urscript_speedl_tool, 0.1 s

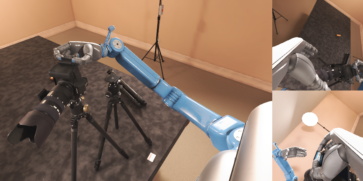R -270 373 607, -18 -8 -98, -98 -11 19, 20, tips 24 38 155, 25 95 156, 9 64 89, -15 61 79, -31 60 72. L -409 289 324, 51 52 68, 82 -53 -21, 136, tips 21 15 175, 30 -149 177, 6 -149 178, -18 -150 173, -40 -147 146. Camera 1980, 1 65 76, 100 -1 0

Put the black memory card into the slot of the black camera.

speedl(in_tool([-0.012, -0.011, 0.007, 0.00, 0.00, 0.00]), a=5) # right
rq_move(245) # right
set_thumb([0.000, 0.000, 0.000]) # right
set_index([0.000, 0.000, 0.000]) # right
set_middle([0.000, 0.000, 0.000]) # right
set_ring([0.000, 0.000, 0.000]) # right
set_little([0.000, 0.000, 0.000]) # right
speedl(in_tool([0.000, 0.000, 0.000, 0.00, 0.00, 0.00]), a=5) # left
rq_move(0) # left
set_thumb([0.000, 0.000, 0.000]) # left
set_index([0.000, 0.000, 0.000]) # left
set_middle([0.000, 0.000, 0.000]) # left
set_ring([0.000, 0.000, 0.000]) # left
set_little([0.000, 0.000, 0.000]) # left
